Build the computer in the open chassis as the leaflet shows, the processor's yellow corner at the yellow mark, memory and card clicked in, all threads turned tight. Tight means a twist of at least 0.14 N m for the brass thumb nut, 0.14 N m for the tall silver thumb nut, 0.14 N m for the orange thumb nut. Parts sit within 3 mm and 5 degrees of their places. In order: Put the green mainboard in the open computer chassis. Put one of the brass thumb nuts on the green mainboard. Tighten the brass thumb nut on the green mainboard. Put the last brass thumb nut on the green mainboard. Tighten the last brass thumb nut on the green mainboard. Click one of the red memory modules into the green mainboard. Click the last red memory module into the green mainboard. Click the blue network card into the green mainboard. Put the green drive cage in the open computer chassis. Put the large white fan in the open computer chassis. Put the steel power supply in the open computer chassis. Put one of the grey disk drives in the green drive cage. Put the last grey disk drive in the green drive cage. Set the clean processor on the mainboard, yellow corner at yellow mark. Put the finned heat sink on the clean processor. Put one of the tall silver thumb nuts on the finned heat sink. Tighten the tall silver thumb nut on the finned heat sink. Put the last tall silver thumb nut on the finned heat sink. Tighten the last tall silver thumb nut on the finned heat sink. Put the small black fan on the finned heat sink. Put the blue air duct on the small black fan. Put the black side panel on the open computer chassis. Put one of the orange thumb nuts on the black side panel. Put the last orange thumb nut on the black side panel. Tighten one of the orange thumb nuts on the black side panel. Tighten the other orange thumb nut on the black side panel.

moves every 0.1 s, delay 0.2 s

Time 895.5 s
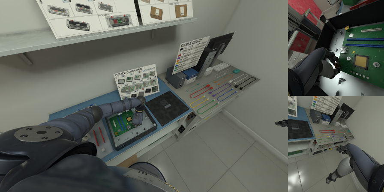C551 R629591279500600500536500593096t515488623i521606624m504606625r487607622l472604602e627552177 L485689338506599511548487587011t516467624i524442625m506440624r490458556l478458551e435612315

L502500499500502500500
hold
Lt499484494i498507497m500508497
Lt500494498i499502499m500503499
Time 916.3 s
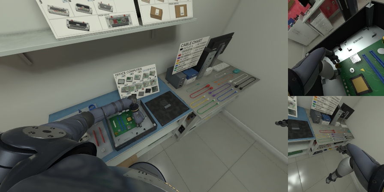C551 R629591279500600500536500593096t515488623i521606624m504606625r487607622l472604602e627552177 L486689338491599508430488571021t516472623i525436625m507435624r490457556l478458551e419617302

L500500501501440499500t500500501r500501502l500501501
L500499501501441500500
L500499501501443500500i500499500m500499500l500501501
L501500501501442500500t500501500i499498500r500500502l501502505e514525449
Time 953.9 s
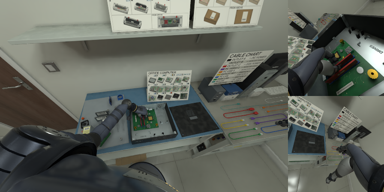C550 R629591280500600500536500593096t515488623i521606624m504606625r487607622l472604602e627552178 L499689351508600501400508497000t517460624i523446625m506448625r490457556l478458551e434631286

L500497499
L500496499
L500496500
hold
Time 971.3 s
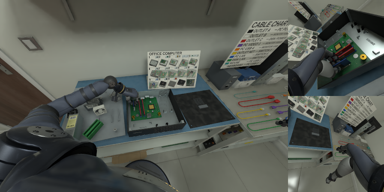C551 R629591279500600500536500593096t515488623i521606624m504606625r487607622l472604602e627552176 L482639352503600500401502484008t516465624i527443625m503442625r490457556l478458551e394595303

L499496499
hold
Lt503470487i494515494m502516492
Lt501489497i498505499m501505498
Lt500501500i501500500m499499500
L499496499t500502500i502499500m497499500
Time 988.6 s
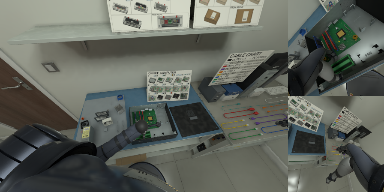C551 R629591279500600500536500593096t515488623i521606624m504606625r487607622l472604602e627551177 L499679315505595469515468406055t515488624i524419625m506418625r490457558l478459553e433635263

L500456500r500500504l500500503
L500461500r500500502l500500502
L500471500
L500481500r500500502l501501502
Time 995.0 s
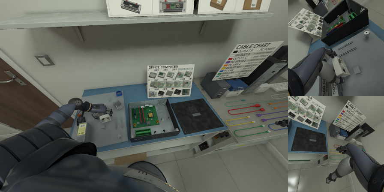C551 R629591279500600500536500593096t515488623i521606624m504606625r487607622l472604602e627552177 L425667341500600499407499463081t514501624i524405626m506405625r490460566l479461560e382601261

Lt501494500m500505500
Lt500494500i500504500m500505500
L500500500t500495500i500505500m500505500
Lm500504500
Lt500488500i499505500m500505500r500500499l500500499
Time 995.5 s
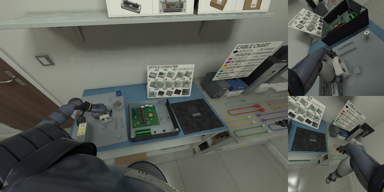C551 R629591279500600500536500593096t515488623i521606624m504606625r487607622l472604602e627552177 L425667341500600499407500463068t515494624i524412625m506412625r490460566l479461560e382601261

Lt501473497i499511500m500512498r500500497l500500498
Lt502464494i499516499m500516497l501500497
Lt502471496i499514500m500514498r500500497
Lt501477498i499512500m500513499r500500497l501499497
Lt501483499i499509500m500509499
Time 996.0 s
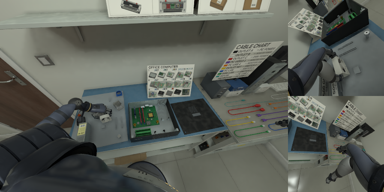C551 R629591279500600500536500593096t515488623i521606624m504606625r487607622l472604602e627552177 L425667341500600499407500463064t515491624i524412625m507412625r490460563l479461557e382601261

Lt501488499i500506500m500507499r500500497l500500498
Lt501491500i500505500m500506500r500500497l500500498
L499498500t500493500i500503500m500504500l500500498
L500495500t500493500r499499498l500499499
L505489499t500490500i500504500m499505499l500499499
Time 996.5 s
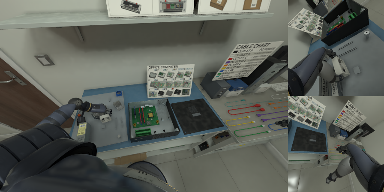C551 R629591279500600500536500593096t515488623i521606624m504606625r487607622l472604602e627552177 L425667341500600499407500463066t515493624i524412625m507412625r491460559l479460554e382601261

L511483497500501500500t501485499i499507500m499508499
L520477495t501484499r500499499l500499499
L528473493500502500500l500499499
L537473491500503500500t500486499m500507499r500499499l500499499
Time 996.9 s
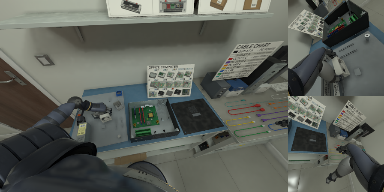C551 R629591279500600500536500593096t515488623i521606624m504606625r487607622l472604602e627552177 L429661340500600499407500463066t515493624i524412625m506412625r490459558l479459552e381599261

L543474489500503500500t500488499i500506500m500506499r500499499
L545475489500503499500t500489499i500505500
L546476488500503499500t500490500m500505500r500499499
L547479488500503500500t500491500i500504500
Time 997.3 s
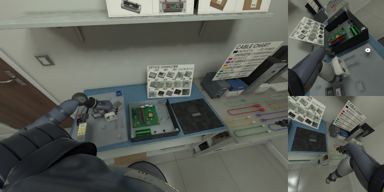C551 R629591279500600500536500593096t515488623i521606624m504606625r487607622l472604602e627552177 L445650336499600500406499467066t515493624i524412625m506412625r490458557l478458551e380598265

L547483488500503500500t500492500i500503500m500504500r500499500
L548489488500503499500r500500501l501501501
L550494487500503499500e525525524
L551499487500503499500t500491500i500504500m500505499e533532522
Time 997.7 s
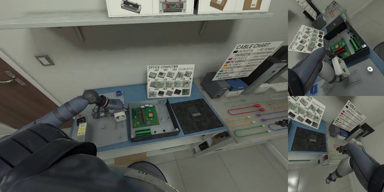C551 R629591279500600500536500593096t515488623i521606624m504606625r487607622l472604602e627552177 L465641331499600500404499471066t515493624i524412625m506412626r490457556l478458551e384600276

L551503487500504499500e538533519
L551507487500504499500t500490500e541532516
L551510487500503499500e544530512
L550512487500503500500e545527509
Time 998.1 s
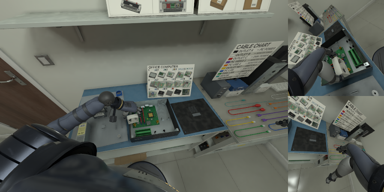C551 R629591279500600500536500593096t515488623i521606624m504606625r487607622l472604602e627552177 L488642325500600500403500477066t515493624i524412625m506412625r490458557l479459552e400614285

L549513487500503500500e545524506
L549514488500503499500
L548514488500503499500
L543516489500503500500
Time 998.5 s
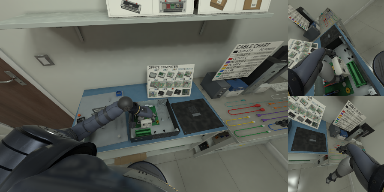C551 R629591279500600500536500593096t515488623i521606624m504606625r487607622l472604602e627552177 L509647320499600499402499481066t515493624i524412625m506412625r490458557l479459552e419625288

L536518490500503500500
L525518493
L515516496
L506511498
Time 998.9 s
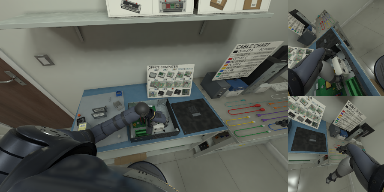C551 R629591279500600500536500593096t515488623i521606624m504606625r487607622l472604602e627552177 L527655315499600499401499485066t515493624i524412625m506412625r490458557l479459552e433630288

L501506499r499499499l500499499
L499503500
hold
hold
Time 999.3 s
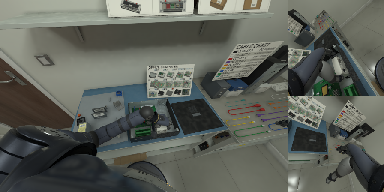C551 R629591279500600500536500593096t515488623i521606624m504606625r487607622l472604602e627552177 L530659315499600499401499485066t515493624i524412625m506412625r490457557l479459552e434630287

hold
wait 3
L500501499501501500500
L500503499502501500500
L500504500
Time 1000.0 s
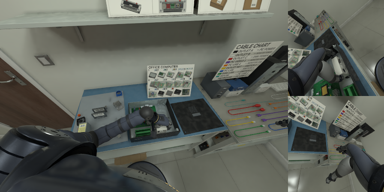C551 R629591279500600500536500593096t515488623i521606624m504606625r487607622l472604602e627552177 L530660315500600500401500486066t515493624i524412625m506412625r489457557l478458551e434630287

L500505500
L500505500
L500504500
hold
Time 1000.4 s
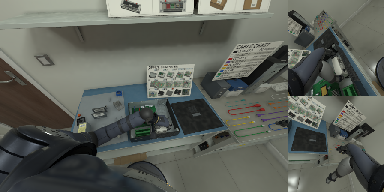C551 R629591279500600500536500593096t515488623i521606624m504606625r487607622l472604602e627552177 L530662315500600501401500486066t515493624i524412625m506412625r489457557l478458551e433631286

hold
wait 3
L500502500
L500505500
L499509500
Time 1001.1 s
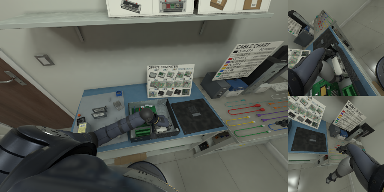C551 R629591279500600500536500593096t515488623i521606624m504606625r487607622l472604602e627552177 L530662315500600501401500486066t515493624i524412625m506412625r489457557l478458551e433631286

L499511500
L500510500
L500507500
hold
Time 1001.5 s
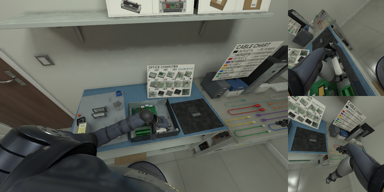C551 R629591279500600500536500593096t515488623i521606624m504606625r487607622l472604602e627552177 L530667315500600501401500486066t515493624i524412625m506412625r489457557l478458551e433631285

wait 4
Lt500495500i500502500m500503500
Lt500501500i500501500m500501500
Lt500502500i500499500m500498500
Lt500503500i500497500m500497500
Lt500503500i500496500m500496500
Lt500507500i500493500m500494500r500501502l500501501
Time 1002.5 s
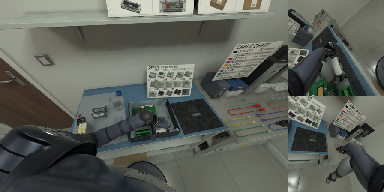C551 R629591279500600500536500593096t515488623i521606624m504606625r487607622l472604602e627552177 L530667315500600501401500486069t515495624i524411625m506411625r489457557l478458551e433631285

Li500496500m500496500l500500503
Lr501503504l500501504
Lr501503504
L500500500r500502504l501503504
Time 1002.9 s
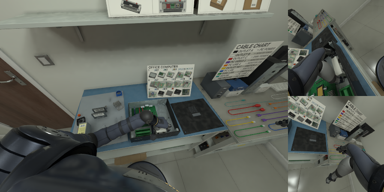C551 R629591279500600500536500593096t515488623i521606624m504606625r487607622l472604602e627552177 L530667315500600501401500486082t515501624i524405625m506405625r490458558l478459553e433631285

Ll501502503
Lr500500502l501501503
Lr500500502
Ll500500502
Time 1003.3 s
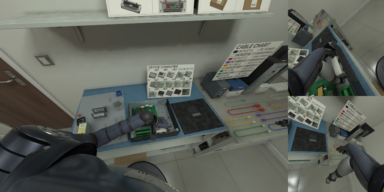C551 R629591279500600500536500593096t515488623i521606624m504606625r487607622l472604602e627552177 L530667315500600501401500486082t515502624i524405625m506405625r490461564l479461558e433631285

L500498500r500499502l500500501
L500497500
L500494500
L500491500
L500490500
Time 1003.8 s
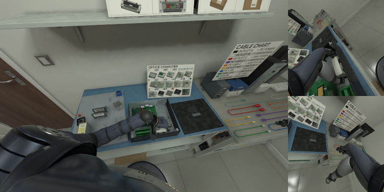C551 R629591279500600500536500593096t515488623i521606624m504606625r487607622l472604602e627552177 L530667315500600501401500486082t515502624i524405625m506405625r490460566l479461560e433631285

L500491500
L500494500
hold
hold
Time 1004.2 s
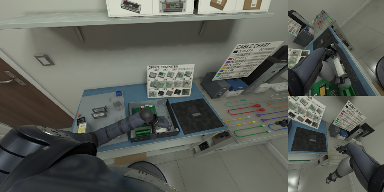C551 R629591279500600500536500593096t515488623i521606624m504606625r487607622l472604602e627552177 L530663315500600501401500486082t515502624i524405625m506405625r490460566l479461560e433631286

hold
R500498500 L499497500
R500491500e500491500 L499491500e501492497
R500482500e500481500 L500483500e501483497
R500477500e500477500 L500477500e501478499
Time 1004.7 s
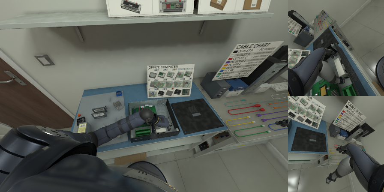C551 R629591279500600500536500593096t515488623i521606624m504606625r487607622l472604602e627551177 L530662315500600501401500486082t515502624i524405625m506405625r490460566l479461560e433630286

R499475499e500478500 L500475500e500479501
R499476500e500480500 L500476500e500479501
R500481500e500480500 L500481500e499479499
R500489500e500483499 L500489500e499483498
